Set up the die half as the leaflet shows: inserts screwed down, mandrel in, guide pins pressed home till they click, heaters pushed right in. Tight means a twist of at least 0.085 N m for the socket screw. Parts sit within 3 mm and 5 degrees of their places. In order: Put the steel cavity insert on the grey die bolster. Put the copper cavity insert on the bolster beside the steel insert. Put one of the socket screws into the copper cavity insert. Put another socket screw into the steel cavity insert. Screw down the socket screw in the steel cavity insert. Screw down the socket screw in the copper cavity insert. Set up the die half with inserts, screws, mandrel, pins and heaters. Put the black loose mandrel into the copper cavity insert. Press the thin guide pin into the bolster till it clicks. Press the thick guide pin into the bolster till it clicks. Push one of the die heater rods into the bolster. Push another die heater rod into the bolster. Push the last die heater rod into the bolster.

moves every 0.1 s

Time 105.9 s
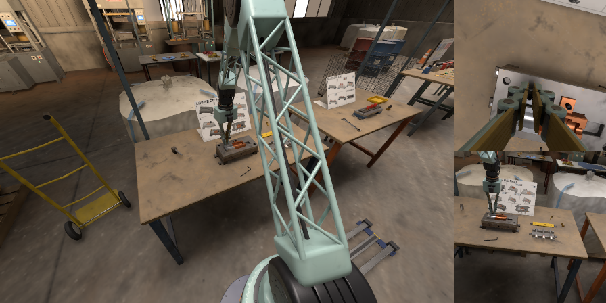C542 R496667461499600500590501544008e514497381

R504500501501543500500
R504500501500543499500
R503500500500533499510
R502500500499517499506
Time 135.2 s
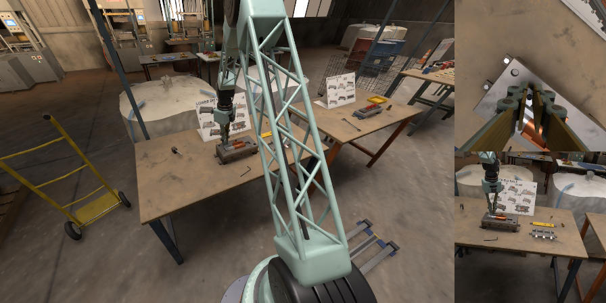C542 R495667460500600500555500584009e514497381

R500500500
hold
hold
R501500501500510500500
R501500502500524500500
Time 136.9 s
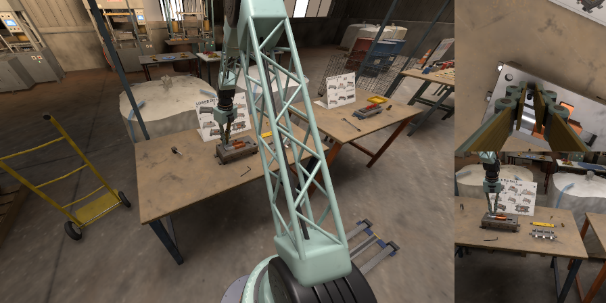C542 R496667460500600500572500569014e514497381

R498499498500475500500
hold
hold
R500500500500501500486
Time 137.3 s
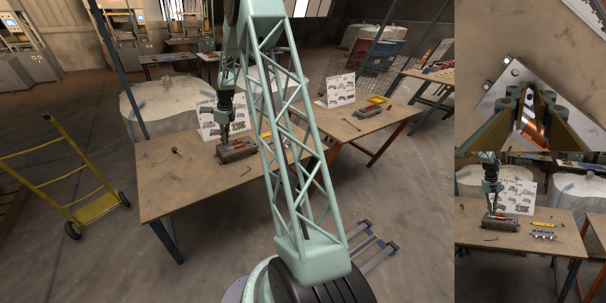C542 R495667460500600500555500584014e513497381

R500500500500504500500
R501500501500518500500
R503500502500533500500
R503500502500541500500
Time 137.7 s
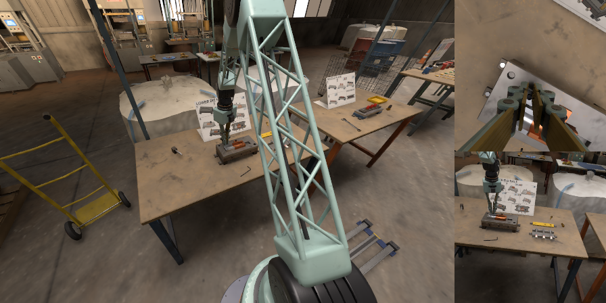C542 R496667460500600500574500568008e514497381

R503500502500543500500
R503500502500543500500
R504500501501543500500
R504500500501539499510
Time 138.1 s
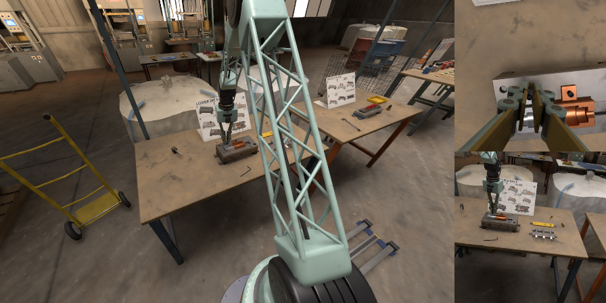C542 R497667461499600500599501512009e515497382

R502500500500523499505
R500500500500503500500
R498500500500481500500
R497500500500465500500
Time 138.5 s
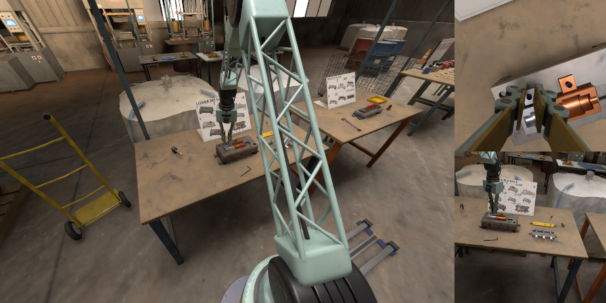C542 R497667461500600500600500503014e515497382

R496500500500458500500
R496500499500457500500
R496500498500457500500
R497501497500457500500
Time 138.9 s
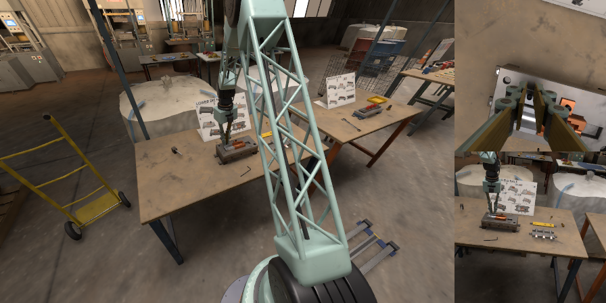C542 R496667461500600500579500561014e514497381

R498500497500464500500
R499499498501480500500
hold
R500500500500500500500
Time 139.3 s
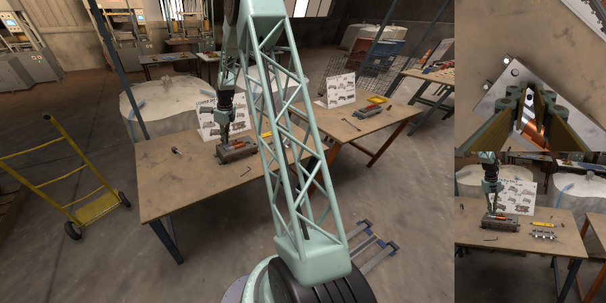C542 R495667460500600501554500584014e513497381

hold
hold
R500500500500500500486
hold
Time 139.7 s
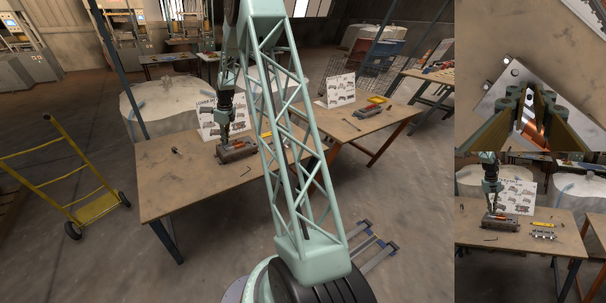C542 R495667460500600500555500584014e513497381

hold
hold
hold
hold
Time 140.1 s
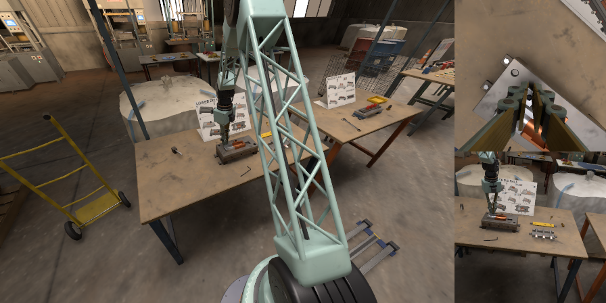C542 R495667460500600500554500584008e513497381

R501500500500506500500
R502500501500519500500
R502500502500530500500
R502500502500534500500
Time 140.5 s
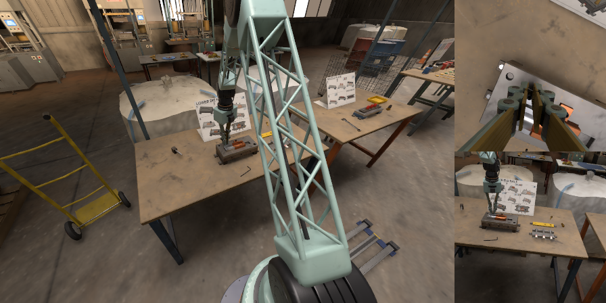C542 R496667461500600500577501563008e514497381

R503500502500535500500
R503500502500534500500
R503500501500529499510
R501500501501517499506
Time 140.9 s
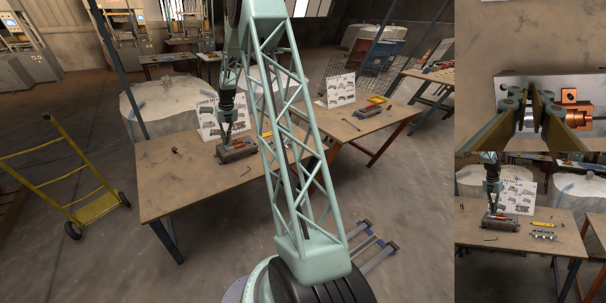C542 R497667461500600499597500524008e515497382

R500500500501501499500
R498500500500483500500
R497500499500470500500
R497500498500465500500
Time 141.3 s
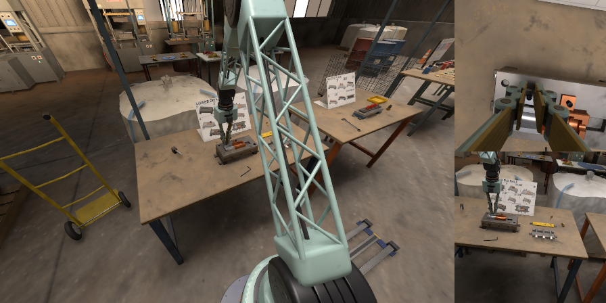C542 R496667461500600500587500550014e514497381

R497500498500465500500
R498500498500465500500
R498500498500471500500
R499500499500484500500
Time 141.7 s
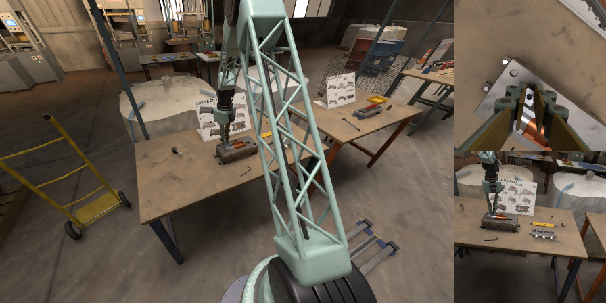C542 R495667460500600500556500583014e513497381

hold
R500500500500500500500
hold
R501497500
R504491501500501500500
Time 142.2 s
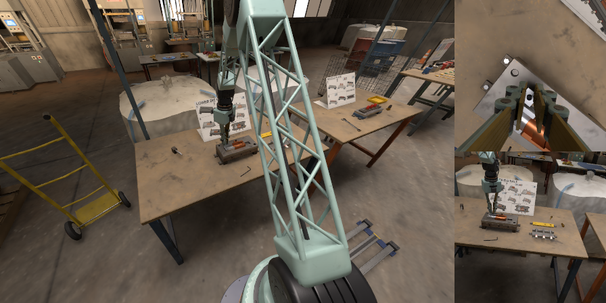C542 R495667460500600500555500584014e514497381

R511487505500502500503
R521489511500504500500
R529496515500506500500
R531499515500506500500
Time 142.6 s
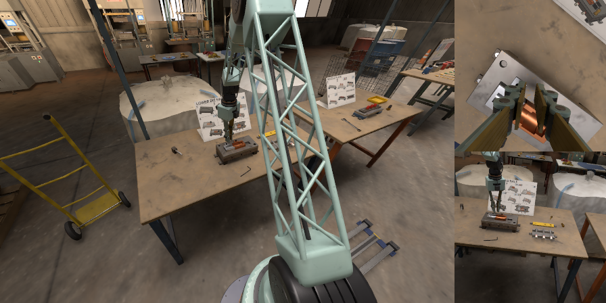C542 R503663464500600500559500581017e519496381

R526500512500505500500
R518502509500503500500
R510504505
hold
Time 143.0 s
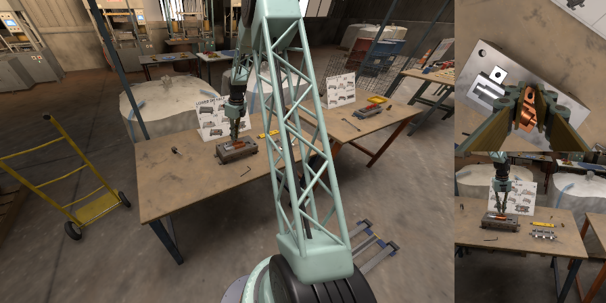C542 R511664468499600500563501578017e524498384

R501501500
hold
hold
R500503499
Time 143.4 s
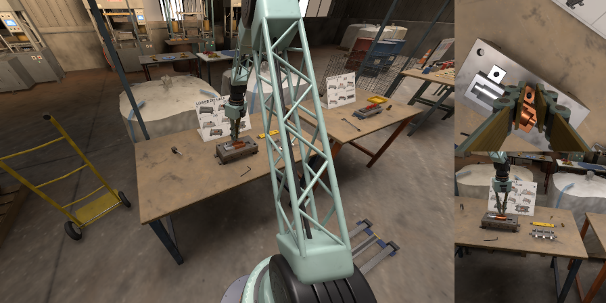C542 R511664468500600500563500578017e524498384

R500505499
R499506500
R499503500
R500501500
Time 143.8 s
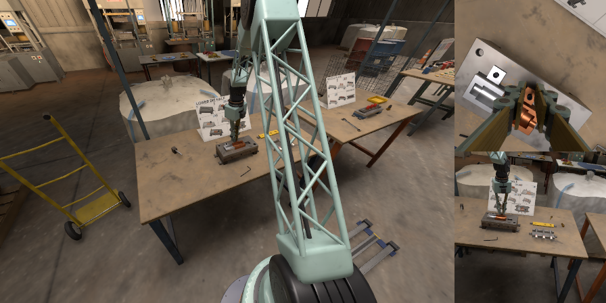C542 R511666468500600500563500578017e523499384

R501501500500501500483
hold
R500501500500503500500
R501500501500517500500
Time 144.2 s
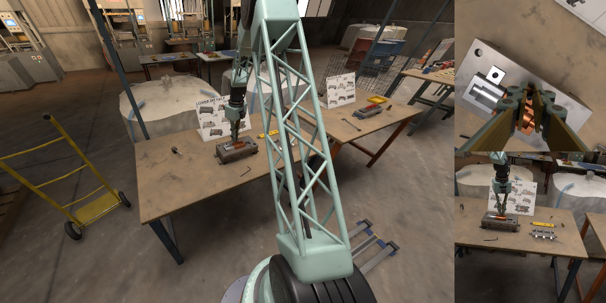C542 R511666468500600500565500576009e523499384

R502500502500533500500
R503499502500541500500
R503499502500542500500
R504499501500542500500
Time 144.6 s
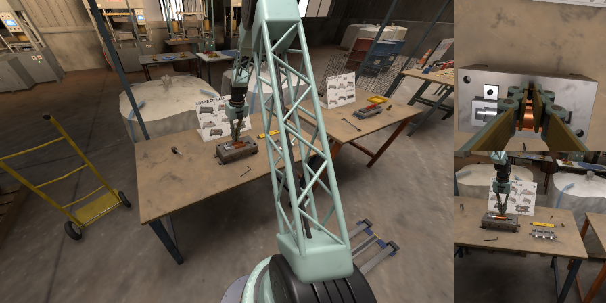C542 R512666469500600500595500532008e524499385

R504499500500541500510
R503499500500529499506
R501499500500512499500
R498501500500489500500
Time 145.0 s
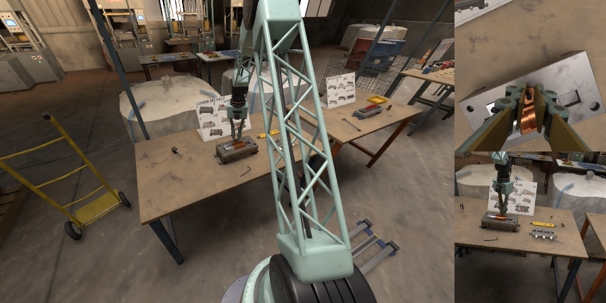C542 R514666469500600500600500491015e525499385

R497501500500470500500
R496500499500459500500
R496500499500457500500
R497500498500458500500
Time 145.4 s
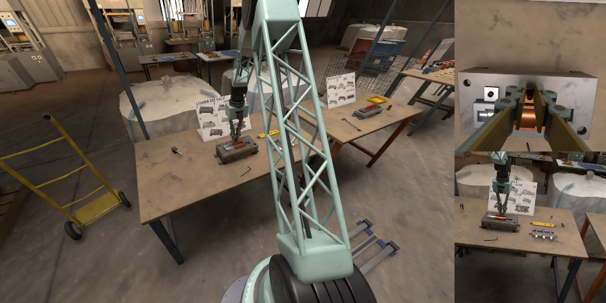C542 R512666469500600500591500542015e524499385

R497500498500458500500
R497500498500464500485
R498500498500475500500
R500500500500496500500
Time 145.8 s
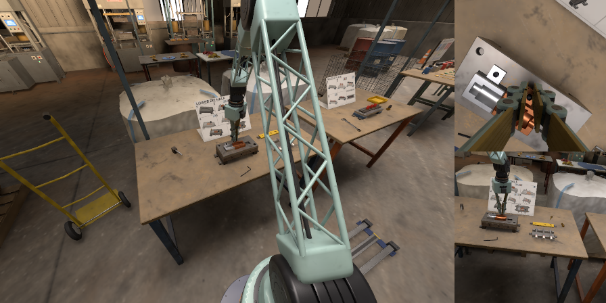C542 R511666468500600500559500581009e523499384

R502500501500521500500
R503500502500537500500
R503500502500543500500
R504500501500543500500
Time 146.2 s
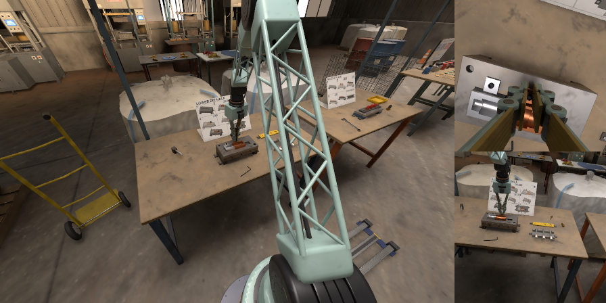C542 R512666469500600500587500549008e524499385

R504500501500543500500
R504500500500543500510
R503500500500531499506
R501500499500514499500
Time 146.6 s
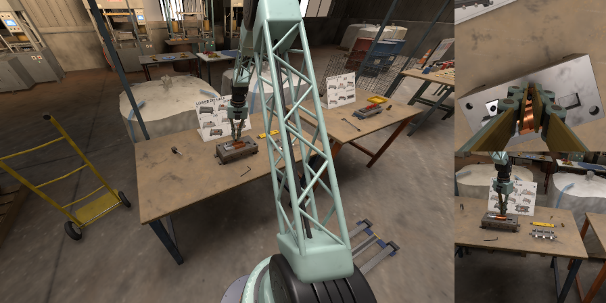C542 R513666469500600500600500494010e525499385

R499500499500491500500
R497500500500471500500
R496500500500459500500
R496500499500456500500
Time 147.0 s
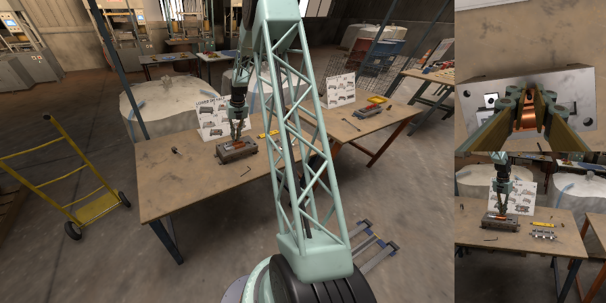C542 R512666469500600500597500526015e524499385

R497500498500457500500
R497500498500458500500
R497500498500459500485
R498500498500472500500
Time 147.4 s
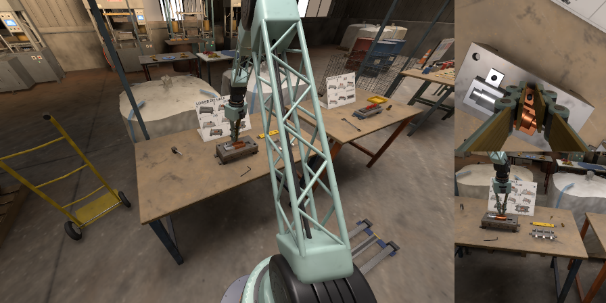C542 R511666468500600500563500577015e523499384

hold
R501501501500512500500
R502501502500531500500
R503501502500541500500
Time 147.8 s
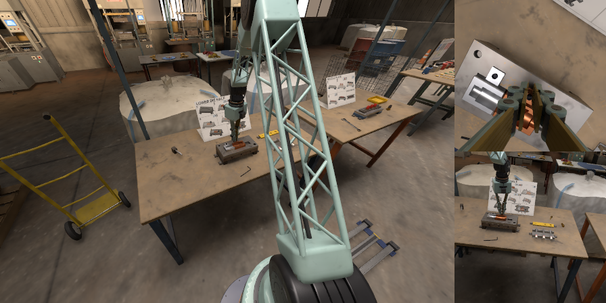C542 R511666468500600500571500570008e524499385

R503501502500543500500
R504501501500543500500
R504500501500543500500
R504500500500541500510
